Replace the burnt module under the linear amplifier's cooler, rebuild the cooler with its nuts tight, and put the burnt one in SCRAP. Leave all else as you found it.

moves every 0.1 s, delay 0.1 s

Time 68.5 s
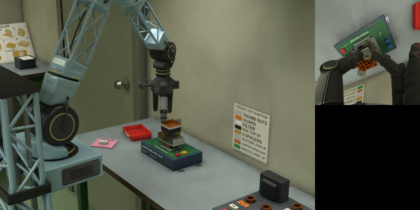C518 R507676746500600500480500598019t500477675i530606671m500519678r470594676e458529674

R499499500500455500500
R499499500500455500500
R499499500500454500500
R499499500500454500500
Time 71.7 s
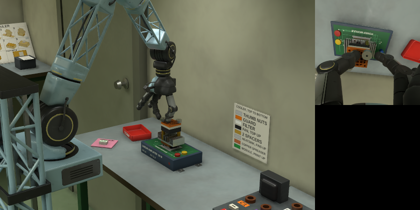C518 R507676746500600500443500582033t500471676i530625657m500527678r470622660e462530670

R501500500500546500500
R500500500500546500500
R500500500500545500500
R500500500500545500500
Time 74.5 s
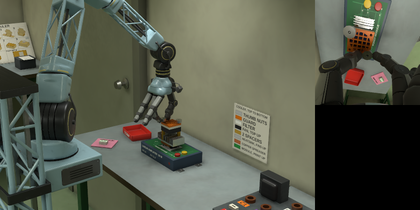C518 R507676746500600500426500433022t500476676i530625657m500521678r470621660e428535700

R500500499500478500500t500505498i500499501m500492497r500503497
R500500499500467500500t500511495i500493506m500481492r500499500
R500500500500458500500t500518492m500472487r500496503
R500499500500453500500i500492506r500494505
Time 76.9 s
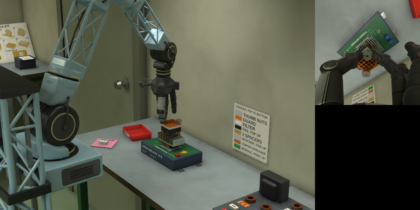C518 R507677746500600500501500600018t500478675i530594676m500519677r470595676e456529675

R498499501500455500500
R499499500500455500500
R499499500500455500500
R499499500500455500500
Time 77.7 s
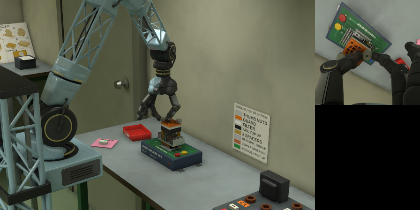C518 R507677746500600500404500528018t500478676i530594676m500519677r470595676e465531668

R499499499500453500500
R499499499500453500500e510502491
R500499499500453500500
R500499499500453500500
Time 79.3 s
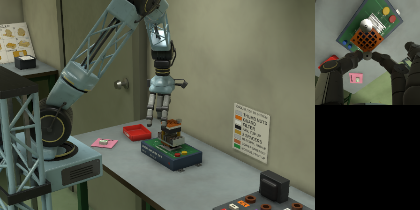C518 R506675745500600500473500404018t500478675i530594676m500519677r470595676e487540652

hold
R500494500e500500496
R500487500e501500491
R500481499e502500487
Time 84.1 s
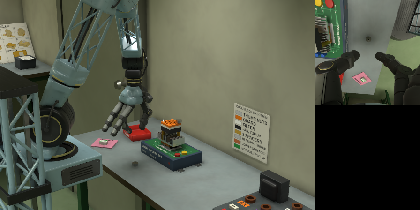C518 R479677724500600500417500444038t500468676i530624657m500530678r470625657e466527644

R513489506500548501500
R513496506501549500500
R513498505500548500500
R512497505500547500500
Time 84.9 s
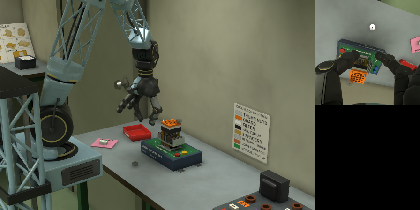C518 R490672729500600500439500580038t500468676i530624657m500530678r470625657e454523652

R511498505501545500500
R512498505501545500500
R512499505500545500500
R511499505500544500500
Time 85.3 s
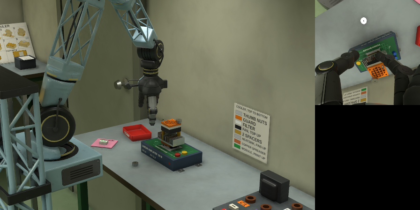C518 R495671731500600500496500600038t500468676i530624657m500530678r470625657e453523655

R511499505500544500500
R512498505500545500500
R512498505500545500500e501502507
R511499505500545500500e501502507
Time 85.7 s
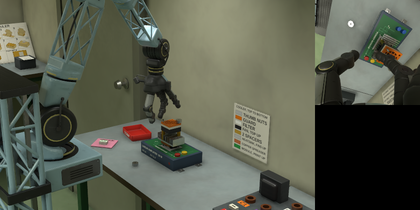C518 R500671733500600500560500580038t500468676i530624657m500530678r470625657e453524660

R511499505500545500500e500502509
R511499505500544499500e499501509
R511499505500544499500e498501509
R512498505501545500500
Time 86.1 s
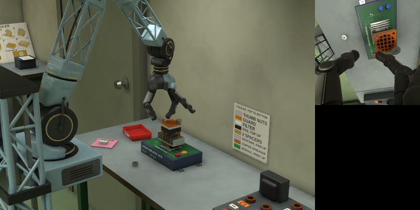C518 R505670735500600500597500524038t500468676i530624657m500530678r470625657e454525664

R512499505501545500500
R512499505500545500500
R511499505500545500500
R511499505500545500500
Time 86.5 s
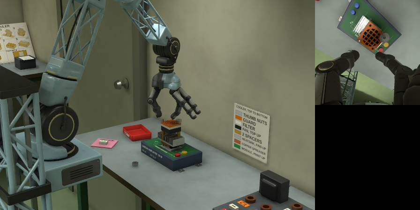C518 R511670738500600500586500449038t500468676i530624657m500530678r470625657e453526669

R511499505500544500500
R511499505500544500500
R512498505500545500500
R512499505500545500500
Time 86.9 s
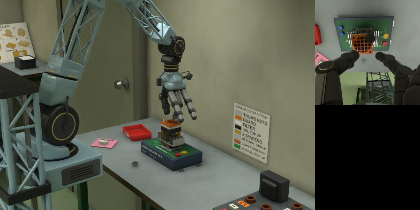C518 R516669740499600500534500406038t500468676i530624657m500530678r470625657e452528675

R512499505500545500500
R510499505500543500500
R510499504500540500500
R509499503500533499500
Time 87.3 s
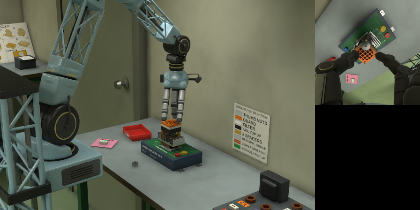C518 R521669742499600500470500405038t500468676i530624657m500530678r470625657e451530680

R506500502500523500500e501502505
R503499502500513500500
hold
R500500500500501500500
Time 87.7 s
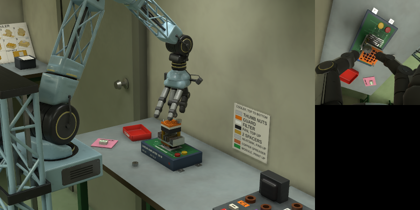C518 R522669743500600500448500414038t500468676i530624657m500530678r470625657e451530682

hold
hold
R500506499
R500512499
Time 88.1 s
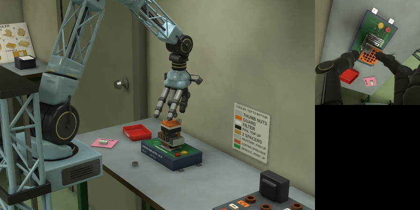C518 R522669743500600500448500414038t500468676i530624657m500530678r470625657e451530682

R500515500
R500515500t500502500m500499500
R500512500t500505500m500495500
R500508500t500509500m500492500
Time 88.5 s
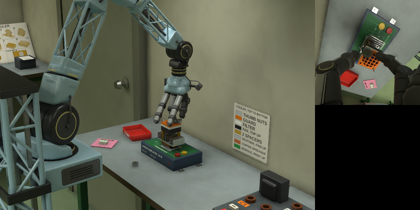C518 R522676743500600500448500414035t500470676i530624657m500528678r470625657e454532685

Rt500511500m500489500
Rt500503499i500499501m500496499r500499501
Rt500509497i500495504m500487496r500495505
Rt500515494i500493506m500478491r500493506
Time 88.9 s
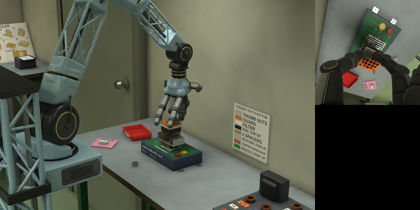C518 R522677743500600500448500414022t500476676i530624657m500521678r470624657e454533686

Rt500519493i500492506m500473488r500493506
R500500500500499500500i500492506r500492506
R500500500500492500500t500519493i500492506m500473488r500492506
R500499499500484500500t500518493i500492505r500492506
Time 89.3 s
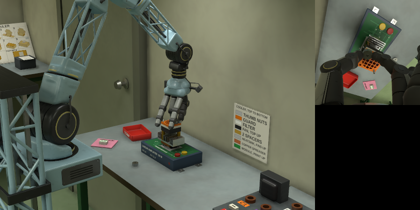C518 R522677743500600500450500413018t500478675i530614665m500519677r470615665e454533686

R500499499500476500500i500492505r500492505
R500500500500473499500i500492505r500493504
R500500500500482499500i500492505r500495503
R500499500500493500500i500492504r500494503
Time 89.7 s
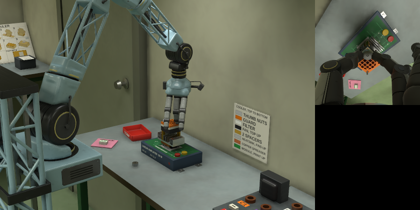C518 R522677742500600500481500402018t500478675i530605671m500519677r470605671e456533684

Ri500493503r500494503
Ri500494503
R500500500500498500500r500495502
R500500500500488500500
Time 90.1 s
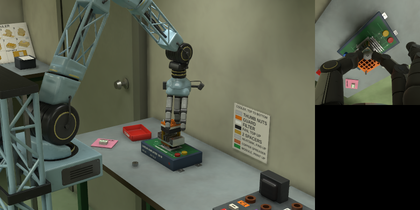C518 R522677742500600500484500401018t500478675i530596676m500519677r470599674e456533683

R500499500500476500500r500496502
R500500500500465500500
R501500500500457500500e512500487
R501499500500454500500
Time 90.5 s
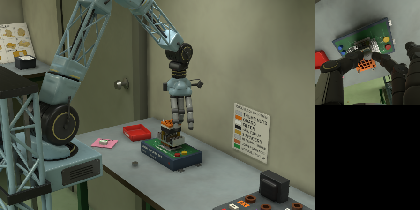C518 R523677742500600500533500406018t500478675i530595676m500520677r470595676e460533680

R501499500500454500500
R500500501500454500500
R500500501500453500500
R501500501501453500500
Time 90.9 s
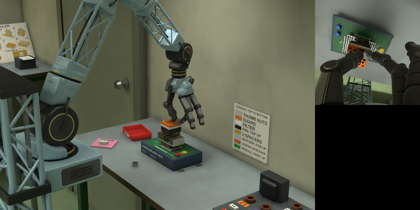C518 R523677742500600499587500450018t500479675i530595676m500520677r470595676e464533675

R500500501501454500500
R500500501500454500500e513502487
R500500501500454500500
R500500501500454500500
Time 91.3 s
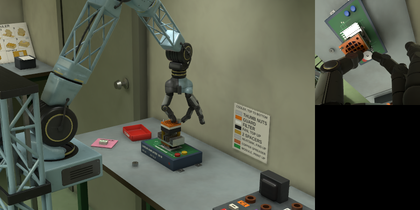C518 R523677742500600500600500510018t500479675i530595676m500520677r470595676e468533671

R500500502500454500500
R500500502500453500500
R499500501500453500500
R499500501500454500500e515504487
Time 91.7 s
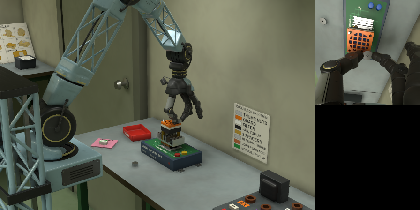C518 R523677742500600500563500578018t500478675i530595676m500519677r470595677e474535665

R499500502500454500500
R499500501500454500500
R498500501500454500500
R498500501500454500500e517508485
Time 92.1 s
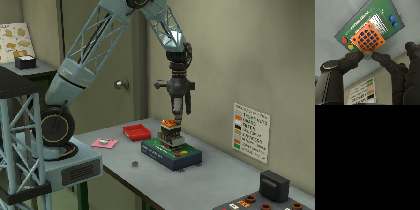C518 R523677742500600500497500600018t500478675i530595676m500519677r470595677e481537660

R498500501500453500500
R498500501500452500500
R498500500499452500500
R498500500499452500500
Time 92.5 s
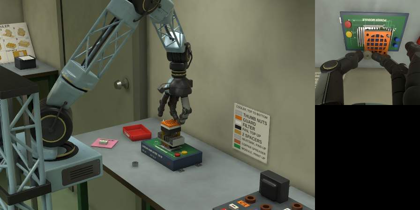C518 R523677742501600500439500579018t500478675i530595676m500519677r470595677e486540655

R498500500500452500500
R498500500500452501500e522515483
R499500499499453500500
R499500499500454500500
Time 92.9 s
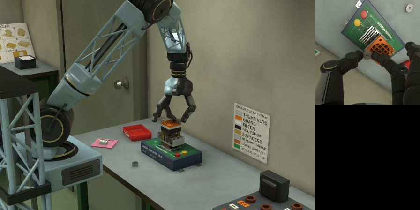C518 R523677742500600500400500509018t500478676i530595676m500519677r470595677e497547647

R499500499500454500500m500475489
R499500499500454500500t500509497m500488496e522519485
R499500499499454500500t500499500m500499500
R500500499499462500500m500501500
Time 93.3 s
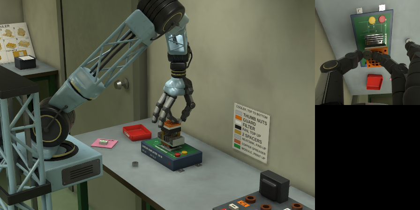C518 R522677742500600500418500442020t500477676i530595676m500520678r470595677e505554640

R500500500500481500500
Rt500500499m500500499
R499500500500500500500t500499499m500500499
Rt500495500i500504498m500505500r500504498
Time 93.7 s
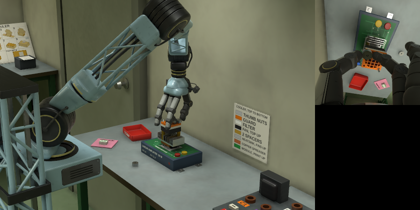C518 R522677742500600500429500429023t500475676i530595676m500522678r470595677e507556639

Rt500494500i500516491m500506500r500516491
Rt500496500i500519489r500517491
R500500500500506500500i500519488m500502500r500516490
R500500500500516500500i500514489r500514490
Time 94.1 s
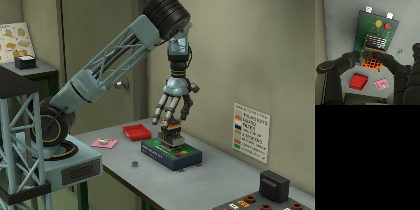C518 R522677742500600500429500430033t500471676i530611668m500527678r470611668e507556639

R500499500500528500500i500510492r500510492
R500499500500539500500r500508493e485486510
R499499500500545500500i500504497
R500499500500547500500r500505496
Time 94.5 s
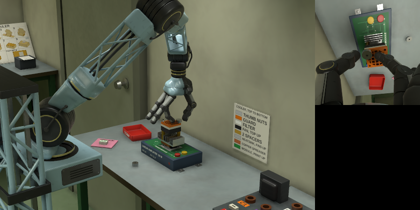C518 R522677742500600500404500471034t500470676i530624658m500527678r470620661e503552642

R500499501501548500500
R500499500501548500500
R500499499500547501500r500501499
R500499500500547501500e484490513
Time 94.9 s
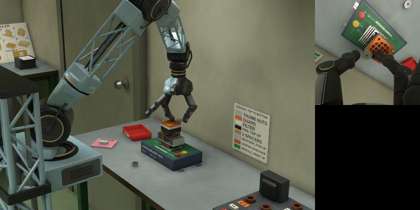C518 R522676742500600500409500542034t500470675i530625657m500527678r470625657e493544649

R500500501500547500500
R500500500500547500500
R500499500500547500500
R500500500500547500500
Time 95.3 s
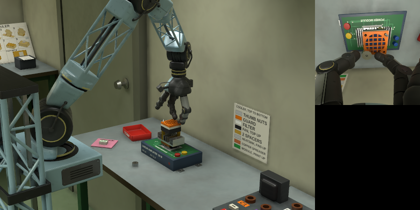C518 R522676743500600500468500595034t500470675i530625657m500527678r470625657e484538657

R501500500500547500500e486493512
R500500500500547500500
R500499499500547500500
R500500500500547500500
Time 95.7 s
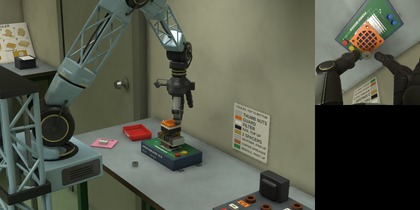C518 R523676742500600500539500592034t500470675i530625657m500527678r470625657e477536663

R500500500500547500500
R500500500500547500500
R500499500500546500500e488497509
R500500500500545500500
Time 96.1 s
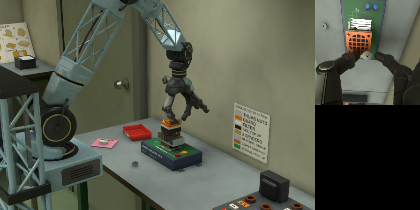C518 R523676743500600500590500544034t500470675i530625657m500527678r470625657e471534668

R500500499500545500500
R500500500500545500500
R500500500500545499500
R500500500500545499500
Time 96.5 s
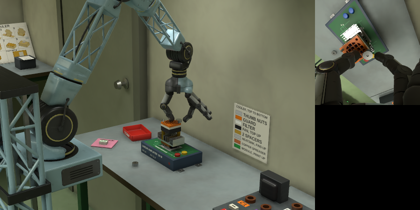C518 R523676742500600500599500485034t500470675i530625657m500527678r470625657e467533672

R499500499500545500500
R499500499500545500500e492499508
R500500500500545500500
R500500500500545500500
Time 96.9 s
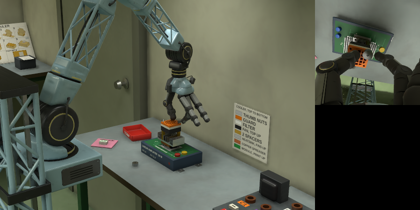C518 R523676742500600500559500420034t500470675i530625657m500527678r470625657e462532677

R499500500500545500500
R500500500500545500500
R500500500500545500500
R500500500500545500500
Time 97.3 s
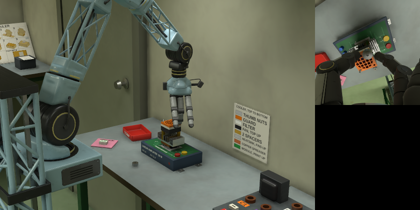C518 R523676742500600500494500400034t500470675i530625657m500527678r470625657e457532682

R499500500500545500500
R499500500500545500500
R500500500500535500500t500503500m500497500
R500501500500522500500t500507500m500493500
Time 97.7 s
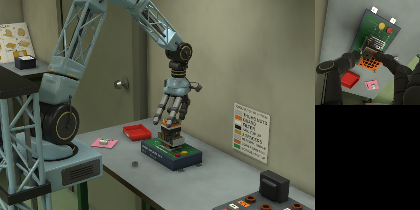C518 R522676743500600500440500420033t500470675i530625657m500527678r470625657e453533686

R500501499500514500500t500510500m500491500e493502509
R500501499500512500500t500503499m500496499r500499501e487504516
R500501500500510500500t500508497i500496503m500487495r500495504e485504518
R500500500t500515494i500493506m500478490r500493506
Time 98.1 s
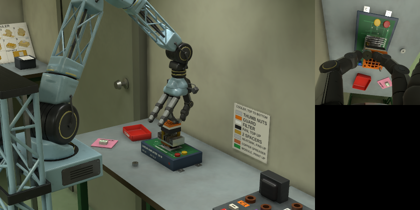C518 R522677742500600500423500436021t500476676i530624657m500520677r470624657e449533690

R500500500500497500500t500517493i500493506m500475489r500493506e496501505
R500499500500485500500t500518493i500492506m500475489r500492506e497502504
R500499500499473500500i500492506r500492506
R500499499500462500500i500492506r500492506
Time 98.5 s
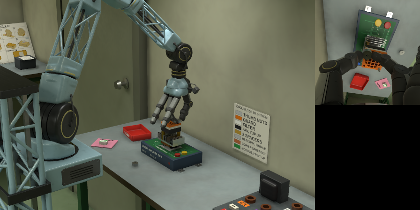C518 R522677743500600500432500427018t500478675i530615665m500519677r470615665e446534694

R501499499500455500500t500517494i500492505r500492505
R500499500500453500500i500493505r500493504
R500499500500453500500
R501499500500453500500i500496502m500474489r500494503
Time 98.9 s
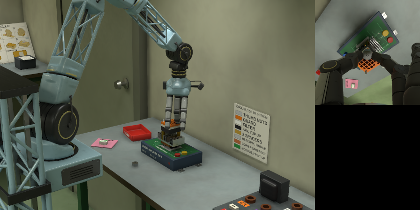C518 R522677742500600500493500400018t500478675i530607671m500519677r470605671e450533689

R501499500500453500500i500501499r500494503
R500499500501453500500i500502499r500494503
R500499500501454500500i500498501r500495502
R501499501500455500500i500498501r500495502
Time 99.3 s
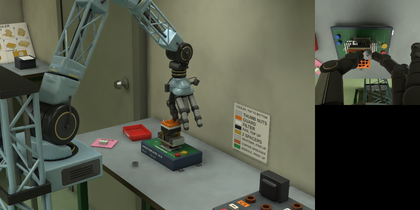C518 R523677742500600500560500420018t500478675i530607671m500519677r470599675e455533684

R501500501500455500500
R500500501500455500500i500499500
R500499501500455500500
R500499502500454500500i500497502
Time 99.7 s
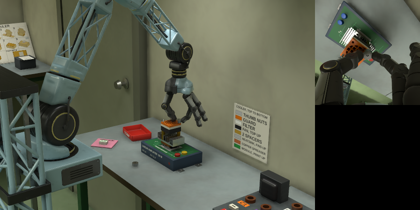C518 R523677742500600499599500485018t500478675i530602673m500519677r470595676e460533679

R500499502501453500500i500496502
R500500501501453500500
R500500502500453500500
R499499502500453500500
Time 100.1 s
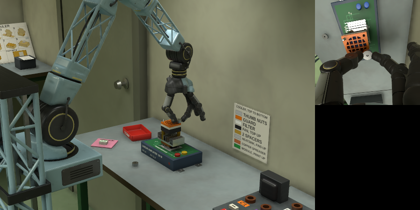C518 R523677742500600500585500553018t500478675i530598675m500519677r470595676e465533674

R499499502500453500500i500498501e514502487
R499500501500453500500
R499500501500453500500
R499499501500453500500
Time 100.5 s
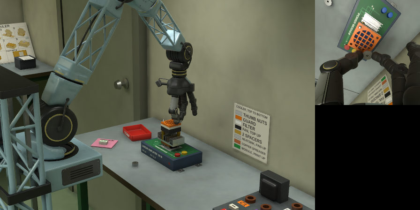C518 R523677742500600500537500593018t500478675i530597676m500519677r470595676e469533670

R499500501500453500500
R498500501500453500500
R498500501500453500500
R498500500500453500500
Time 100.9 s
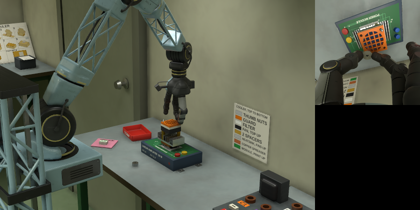C518 R523677743501600500458500591018t500478675i530597676m500519677r470595676e476535664

R498500500500453500500
R499500500500453500500
R499500500500453501500
R499500500499454500500e519509484
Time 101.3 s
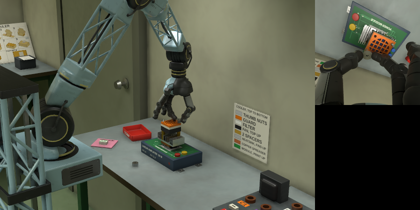C518 R523677743500600500409500541018t500478675i530597676m500519677r470595676e482538658

R499500499500454500500
R499500499500453500500
R500500499500453500500t500514494m500479491
R500500499499453500500t500505498m500492497
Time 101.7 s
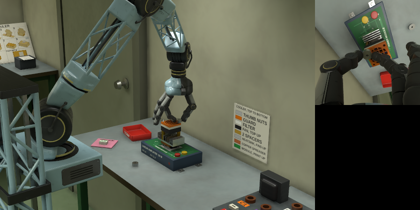C518 R523677742500600500404500471018t500478675i530597676m500519677r470595676e490542651

R500500499500453500500t500499500m500500501
R500499500500466500500m500501500
R500500500500485500500t500499500
Rm500500499
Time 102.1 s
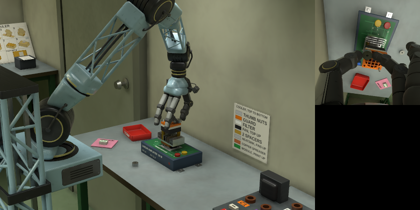C518 R523676742500600500429500430022t500476675i530597676m500521678r470595676e495546647

Rt500498500m500501499
Rt500495500m500504500
Rm500504500
R500500500500502500500t500498500i500508496r500509496
